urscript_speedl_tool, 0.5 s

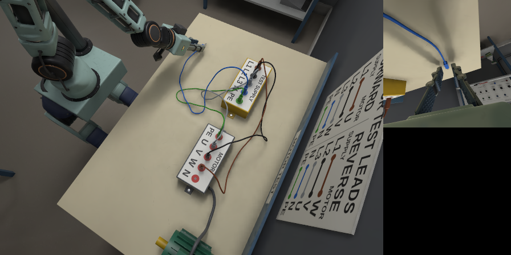R -10 664 594, 51 71 48, -68 0 73, 28. Base. Camera 700, -5 94 35, 100 5 0

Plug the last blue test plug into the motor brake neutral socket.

speedl(in_tool([0.010, 0.000, 0.026, 0.00, 0.00, 0.00]), a=5)
rq_move(203)
set_base([0.000, 0.000, 0.000])
